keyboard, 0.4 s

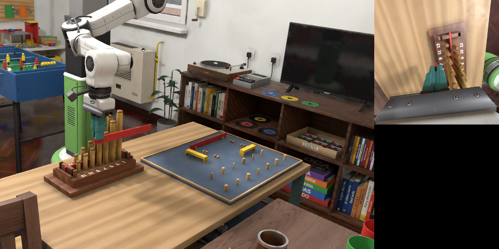R -234 481 1191, -2 100 -2, -75 0 66, 5. Base. Camera 658, 3 33 94, 100 -8 0

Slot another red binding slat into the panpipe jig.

> a55 f46 s26 x5
